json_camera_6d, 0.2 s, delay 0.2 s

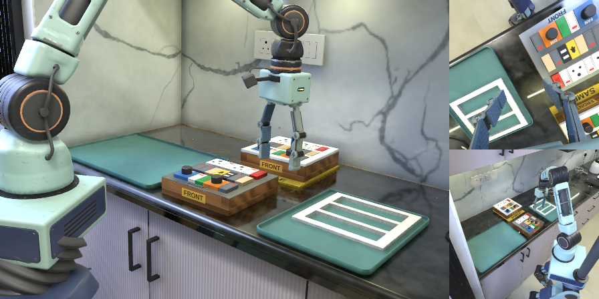R 117 14 1035, -4 96 29, -60 -25 76, 82. Base. Camera 421, 3 -96 -28
{"arm": {"position": [0.117, 0.014, 1.035], "rotation": [-0.800, 0.142, -0.583, -0.599, -0.252, 0.760], "gripper": 0.082}, "base": [0.000, 0.000, 0.000]}

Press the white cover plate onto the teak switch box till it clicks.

{"arm": {"position": [0.193, 0.023, 1.010], "rotation": [-0.997, -0.050, 0.066, 0.078, -0.283, 0.956], "gripper": 0.082}, "base": [0.000, 0.000, 0.000]}
